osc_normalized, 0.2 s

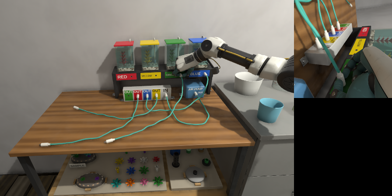R 622 -612 125, 35 -54 -77, 84 54 0, 2, tips 25 34 106, 18 57 109, 7 45 63, -10 43 56, -22 42 50. Base. Camera 469 247 466, 32 -82 -48, -94 -35 -4

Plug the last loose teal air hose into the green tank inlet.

[-0.016, 0.035, -0.017, 0.005, -0.001, -0.068, 0.78, -0.009, -0.036, 0.004, -0.007, 0.046, -0.004, 0.000, -0.006, 0.019, 0.001, -0.007, 0.013, -0.002, -0.006, 0.007, 0.000, -0.001, -0.001]
